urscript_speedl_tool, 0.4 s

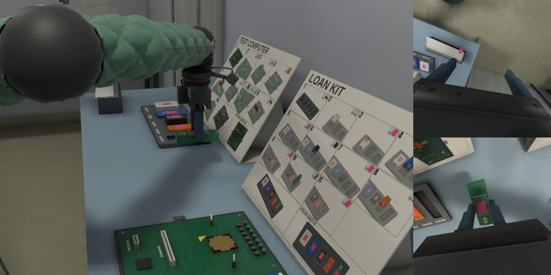R -23 370 989, 0 100 0, 21 0 -98, 33. L -529 108 1683, 0 100 0, -41 0 91, 110. Camera 466, 0 36 93, 100 0 0

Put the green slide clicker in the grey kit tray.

speedl(in_tool([0.014, -0.095, -0.007, 0.00, 0.00, -1.59]), a=5) # right
rq_move(196) # right
speedl(in_tool([0.000, 0.001, 0.000, 0.00, 0.00, 0.00]), a=5) # left
rq_move(0) # left
